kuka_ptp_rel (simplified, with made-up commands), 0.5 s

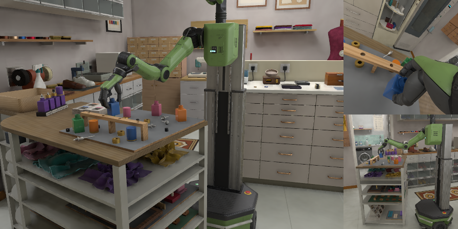R joints 50 17 63 -80 19, 699 -344 993, -3 2 -100, 87 -48 -4, 39, tips 15 19 124, 24 72 125, 7 74 125, -10 42 56. Torso joints 750. Base. Camera 1808 418 1260, -90 -38 -24, -38 92 -2

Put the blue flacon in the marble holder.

PTP_REL {A1 -0.34, A2 8.46, A3 -3.30, A4 -0.56, A5 10.04}
GRIP(24.3)
